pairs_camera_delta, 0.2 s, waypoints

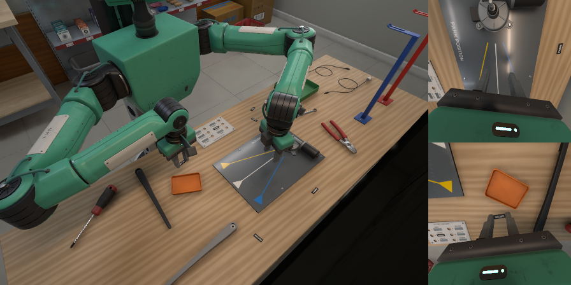R -108 60 770, 2 64 76, -71 55 -44, 27. L 192 36 781, 5 62 78, 43 69 -58, 42. Base. Camera 694, -2 -64 -77

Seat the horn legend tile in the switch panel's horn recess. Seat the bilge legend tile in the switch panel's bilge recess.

R: position x=+29 y=-43 z=+40 rotation rx=+0.6 ry=+1.5 rz=+1.7 grip=-6 | L: position x=+50 y=+34 z=-27 rotation rx=-0.4 ry=+14.8 rz=+18.6 | base forward=+0 left=+0 turn_left=+0.0
